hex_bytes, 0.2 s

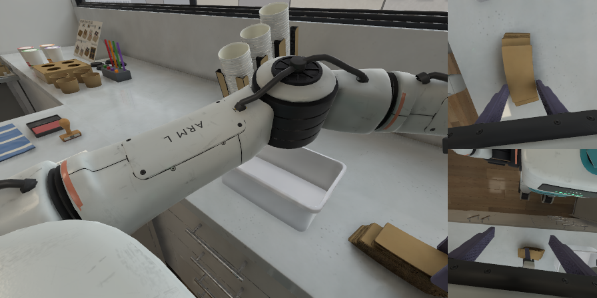R 240 55 -39, 0 100 0, -71 0 71, 128. L 368 357 171, -1 100 0, 71 1 70, 65. Base. Head 45 36. Camera 413, 0 58 81, 100 0 0

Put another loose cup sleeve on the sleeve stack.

8008008008008008000008018038387FD7FB7F6600800800800800800
